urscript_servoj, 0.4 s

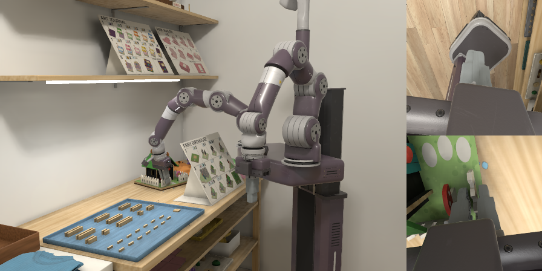R joints 47 60 14 72 -23 42 124, 337 -570 44, -24 -12 -96, -46 89 0, 13. L joints 25 -19 60 104 0 35 3, 300 299 193, 0 0 -100, 48 -88 0, 0. Torso joints 746. Base. Camera 843 1366 550, -34 -93 -14, -94 34 -1
servoj([0.8209, 1.0395, 0.2405, 1.2497, -0.3966, 0.7276, 2.1557]) # right
rq_move(219) # right
servoj([0.4387, -0.3301, 1.0390, 1.8134, 0.0068, 0.6183, 0.0594]) # left
rq_move(255) # left
set_torso([0.746])
set_base([0.000, 0.000, 0.0000])

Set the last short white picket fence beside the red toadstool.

servoj([0.8062, 0.9241, 0.2204, 1.3054, -0.3625, 0.8044, 2.1248]) # right
